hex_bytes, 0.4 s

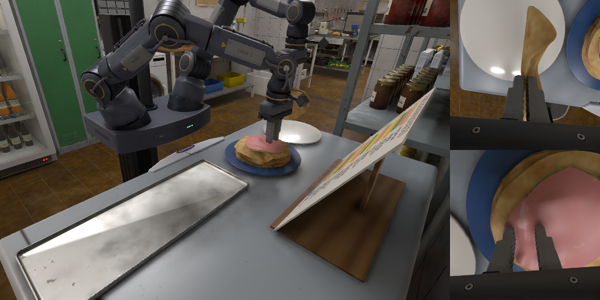R 164 347 733, 1 100 0, -72 0 -70, 22. L 233 217 890, 0 100 0, -59 0 -81, 3. Base. Camera 402, 2 48 88, 100 -4 0

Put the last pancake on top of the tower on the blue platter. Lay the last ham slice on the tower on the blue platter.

80185F670800800800CBF83188A805800800800F5C800800800
